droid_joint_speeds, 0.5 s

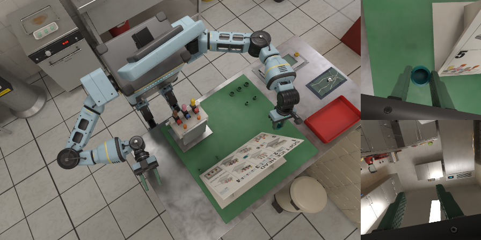R joints 81 63 -82 136 -25 -83 -86, 525 -284 166, 98 -17 -1, 17 98 0, 52. L joints 118 53 -94 77 90 -75 8, 627 387 114, 26 -7 -96, -28 -96 -1, 31. Torso joints 438. Base. Camera 709 -185 1180, -34 16 -93, 56 83 -6

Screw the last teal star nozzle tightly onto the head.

[0.12, -0.26, -0.11, -0.25, -0.06, 0.89, 0.04, 0.53, 0.19, -0.27, 0.07, 0.22, 0.08, -0.18, 0.20, 1.00, 0.000, 0.000, 0.000, 0.000]
